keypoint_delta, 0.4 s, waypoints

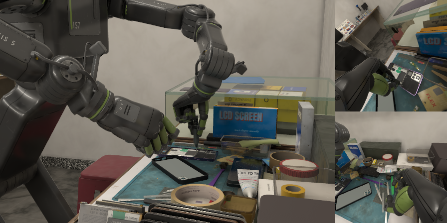R -31 214 699, 20 76 61, 95 0 -30, 16, tips 17 25 107, 17 69 108, 6 44 74, -10 40 66, -21 39 59. L 72 264 982, 4 100 7, 61 3 -79, 2, tips 17 -34 124, 16 -56 126, 6 -45 62, -10 -44 55, -20 -38 54. Base. Camera 349, 0 21 98, 100 1 0

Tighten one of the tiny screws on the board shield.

R500500500496500501504500498t500499500i500501500m500500499l500500500 L500498500497501503502501496t501482494i504519492m500500500r500500500l501500500 B500500500
